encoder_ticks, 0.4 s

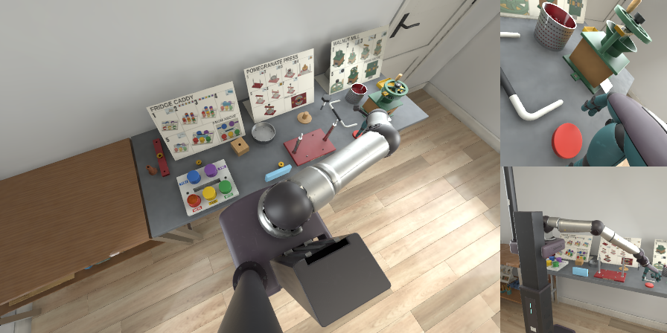R joints 80 92 31 34 -52 23 22, 325 -707 53, 0 0 -100, 34 -94 0, 88, tips 15 -5 124, 24 99 126, 6 99 125, -10 40 66, -21 39 60. Torso joints 881. Base. Camera -3 125 905, 39 -17 -90, -40 -92 0
2955,3099,2399,2437,1455,2312,2298,88,15,-5,124,24,99,126,6,99,125,-10,40,66,-21,39,60,881,0,0,2048

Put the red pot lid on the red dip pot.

2942,3155,2406,2379,1464,2305,2272,73,15,5,124,24,91,125,6,91,125,-10,41,65,-21,39,60,881,0,0,2048
